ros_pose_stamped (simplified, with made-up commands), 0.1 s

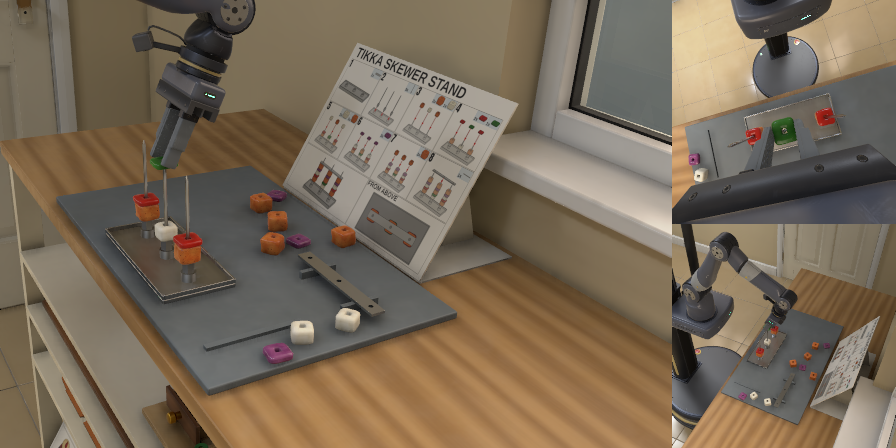R 463 -39 180, -41 1 -91, 0 100 1, 31. Base. Camera 56 -1072 585, 51 75 -42, 84 -54 6
pose: {position: {x: 0.4632, y: -0.0395, z: 0.1803}, orientation: {x: 0.000, y: -0.978, z: -0.003, w: 0.209}}
gripper: {position: 0.0309}
base: {forward: 0.0000, left: 0.0000, turn_left: 0.000}

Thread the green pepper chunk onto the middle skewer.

pose: {position: {x: 0.4634, y: -0.0400, z: 0.1437}, orientation: {x: 0.000, y: -0.978, z: -0.003, w: 0.209}}
gripper: {position: 0.0289}
